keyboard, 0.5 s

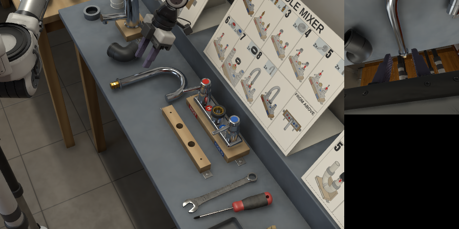R -83 1022 1058, -46 86 -25, 47 -1 -88, 40. Base. Camera 1108, 0 77 64, 100 0 0

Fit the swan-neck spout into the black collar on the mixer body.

> a7 f12 s1
